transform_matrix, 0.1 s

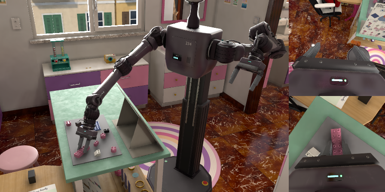R 720 -223 25, 50 11 -86, 20 -98 0, 31. L 258 417 467, 56 -11 -82, -34 -94 -10, 110. Base. Camera 1404 782 961, -69 -57 -45, -64 76 2
right matrix: 0.840 0.203 0.503 0.720 0.174 -0.979 0.106 -0.223 0.514 -0.001 -0.858 0.025; gripper: 0.031
left matrix: 0.760 -0.336 0.556 0.258 -0.334 -0.936 -0.109 0.417 0.558 -0.103 -0.824 0.467; gripper: 0.110
base: 0.000 0.000 0.000

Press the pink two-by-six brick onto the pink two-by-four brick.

right matrix: 0.839 0.202 0.505 0.720 0.172 -0.979 0.105 -0.223 0.516 -0.001 -0.857 0.025; gripper: 0.020
left matrix: 0.761 -0.342 0.551 0.258 -0.341 -0.934 -0.109 0.414 0.552 -0.106 -0.827 0.465
